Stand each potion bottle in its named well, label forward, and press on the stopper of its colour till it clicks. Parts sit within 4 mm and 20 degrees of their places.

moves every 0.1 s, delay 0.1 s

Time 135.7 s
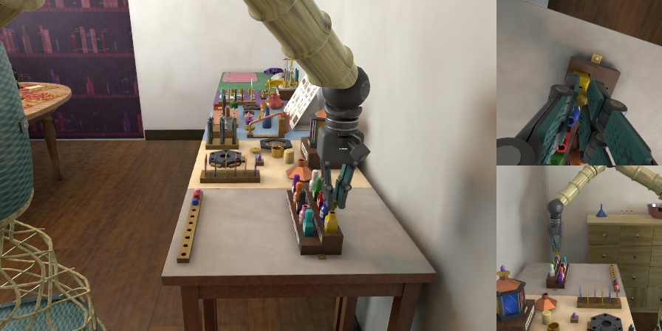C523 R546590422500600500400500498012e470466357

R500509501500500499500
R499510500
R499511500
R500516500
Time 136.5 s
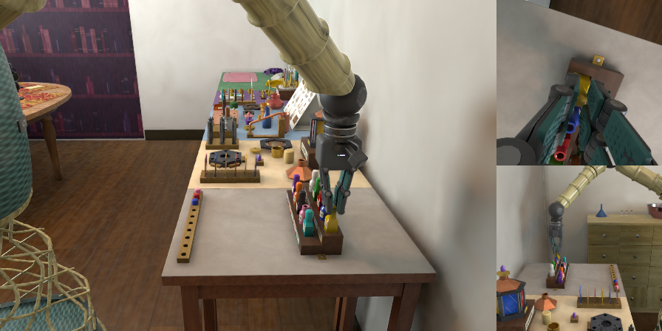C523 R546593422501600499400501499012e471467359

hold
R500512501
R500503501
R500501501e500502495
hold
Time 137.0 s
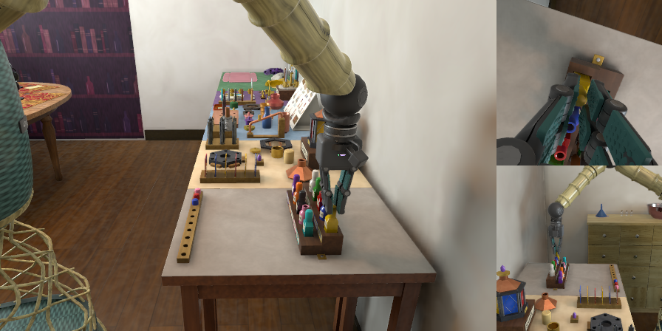C523 R546593423501600499400501498012e471467359

R500501500
hold
hold
R500501500500500500516
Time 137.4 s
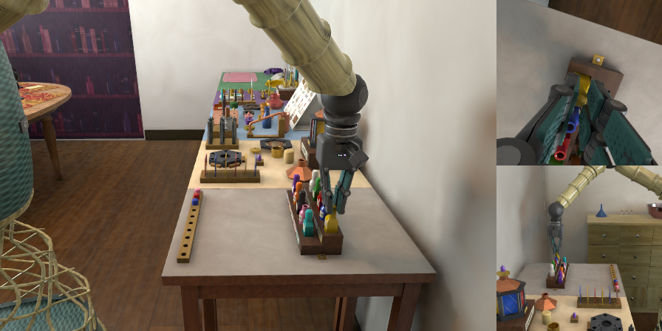C523 R546593422500600499400500498012e471467358

hold
hold
hold
R499497501
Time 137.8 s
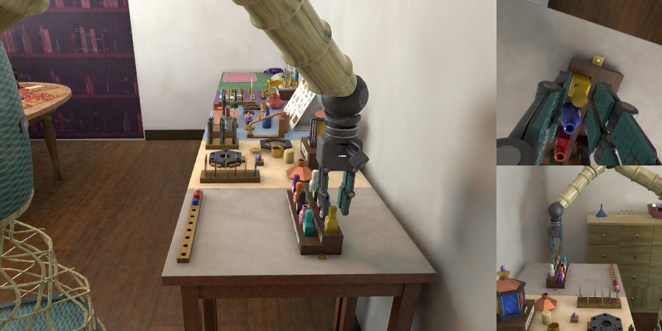C523 R546593422500600499400500498028e471467357

R499490501
R499482501
R495481503
R488486506
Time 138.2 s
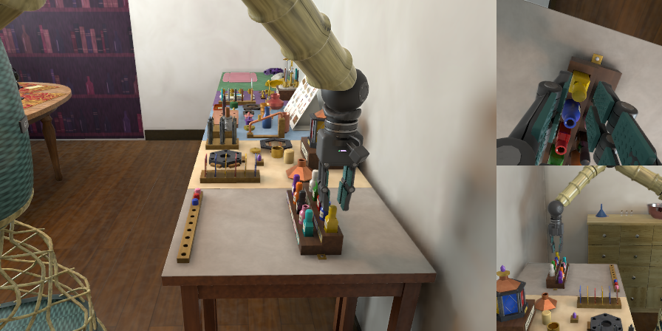C523 R546589422501600499400501498028e470465357

R478493512
R468499518
R457505524e493486508
R449509528e493485513
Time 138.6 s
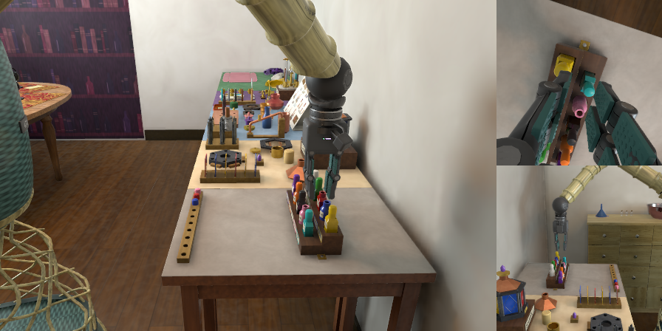C523 R537586427501600499400501498028e466459358

R445512530501500501500
R444513531
R443515531
R443516531
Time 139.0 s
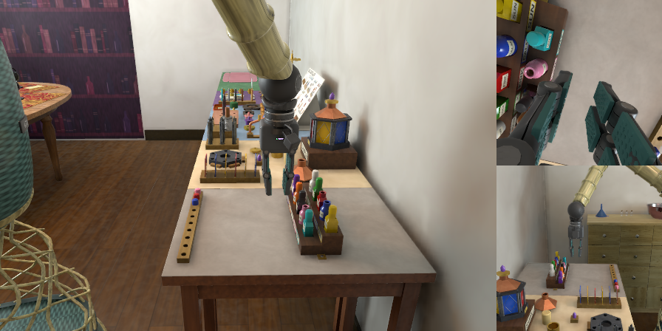C523 R513590440501600500400501498028e463452367

R443515531e494488538
R443516531e493490541
R444516530e491490547
R446515530e490491550
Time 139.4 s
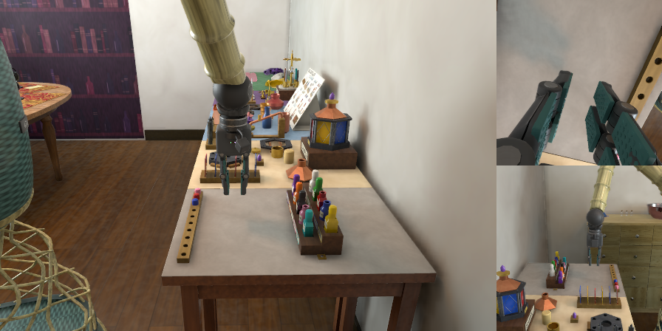C523 R489597453501600500400501498028e460446385

R453514526e490494546
R462514520
R475512514
R485509509
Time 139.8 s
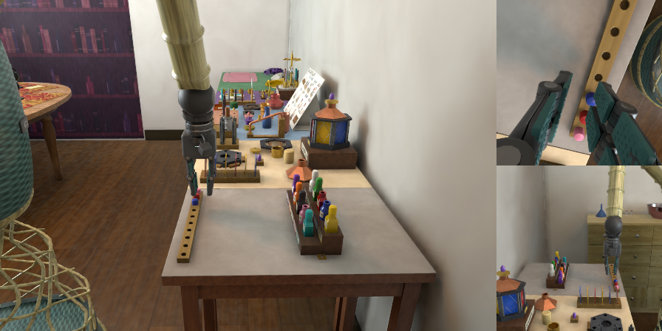C523 R468604464500600500400500498028e455442406

R494505504
R498502502
hold
hold
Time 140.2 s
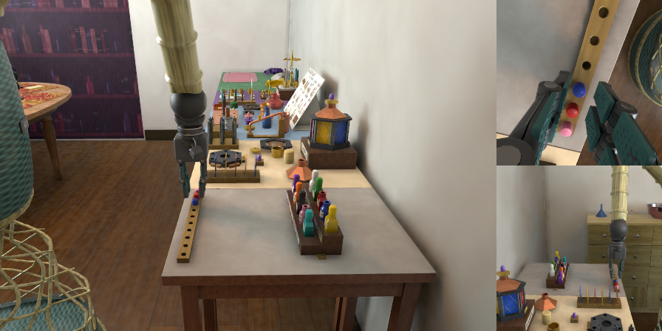C523 R464607467500600500400500498028e454443412

R500499499
hold
R501504500
R501511500
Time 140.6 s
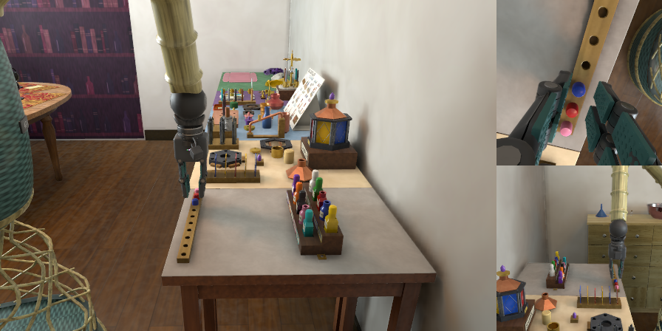C523 R464606467500600500400500498028e454443411

R501515500
R501513500
R500508500
hold
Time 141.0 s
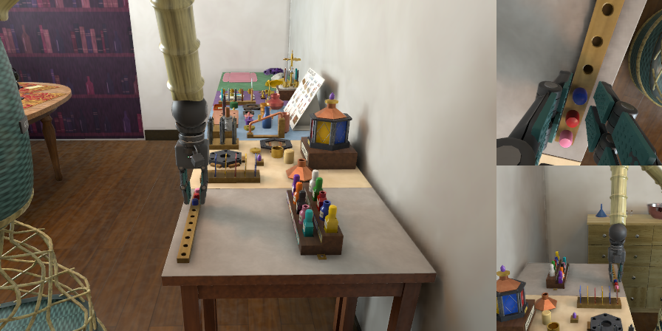C523 R464612467500600500400500498028e456446416

hold
R500500500
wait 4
R500500499
hold
